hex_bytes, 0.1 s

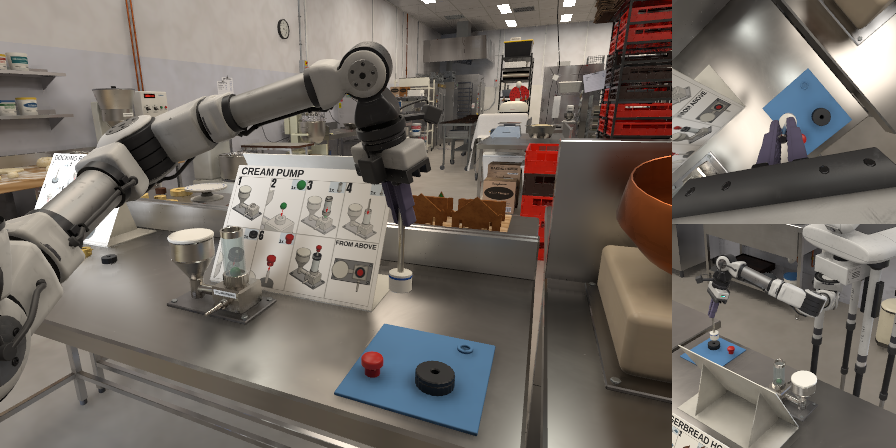R 101 166 636, 27 95 19, 59 -1 -81, 9. Camera 405, -1 27 96, 100 3 0

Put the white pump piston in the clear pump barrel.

7DB70775A84A7F177AF09
